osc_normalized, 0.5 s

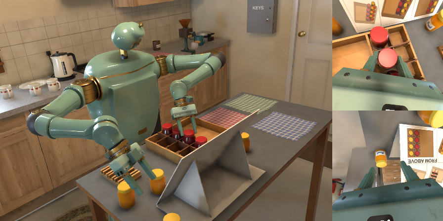R 646 -365 156, 54 20 -82, -33 94 0, 70. L 461 38 101, 51 -29 -81, -50 -86 -1, 51. Base. Camera 1242 -782 716, -68 61 -40, 69 72 -9

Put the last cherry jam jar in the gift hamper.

[0.000, 0.000, 0.000, 0.000, 0.000, 0.000, -0.28, -0.001, -0.007, -0.072, 0.000, 0.000, 0.000, 0.25, 0.000, 0.000, 0.000]
